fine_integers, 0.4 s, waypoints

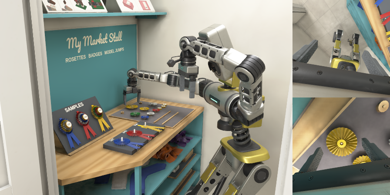R 405 -666 916, 2 -6 -100, -95 -31 0, 96. L 313 135 1192, 0 0 -100, 0 -100 0, 110. Base. Camera 789 1346 1533, -23 -93 -27, -97 24 0
40506,-66628,91648,25087,-18211,846,9633,31336,13539,119154,31399,12,1,11000,0,0,0

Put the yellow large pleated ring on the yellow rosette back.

40481,-66712,89382,25082,-18214,841,9633,31355,13524,119168,31401,12,0,11000,-18,-1,-1
